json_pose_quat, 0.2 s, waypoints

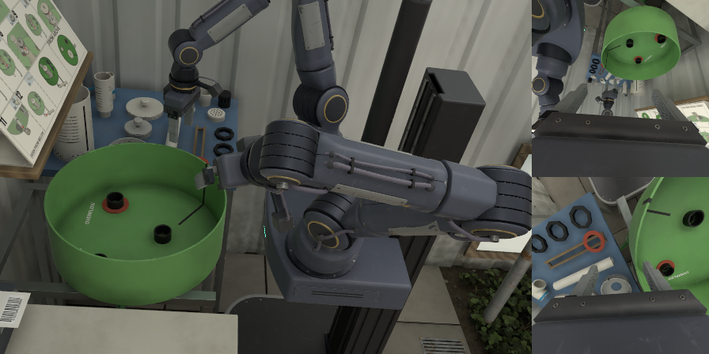R 402 -174 955, 1 0 -100, 33 94 0, 76. L 274 272 1182, 26 -63 -73, 93 38 0, 110. Base. Camera 307 965 1749, -9 -77 -63, -99 1 13
{"right": {"position": [0.402, -0.174, 0.955], "rotation": [0.004, 0.169, 0.986, 0.002], "gripper": 0.076}, "left": {"position": [0.274, 0.272, 1.182], "rotation": [0.304, 0.519, 0.772, -0.206], "gripper": 0.110}, "base": [0.000, 0.000, 0.000]}

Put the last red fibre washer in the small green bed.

{"right": {"position": [0.377, -0.211, 0.938], "rotation": [0.000, 0.246, 0.969, -0.001]}, "left": {"position": [0.273, 0.271, 1.182], "rotation": [0.304, 0.519, 0.772, -0.205]}}
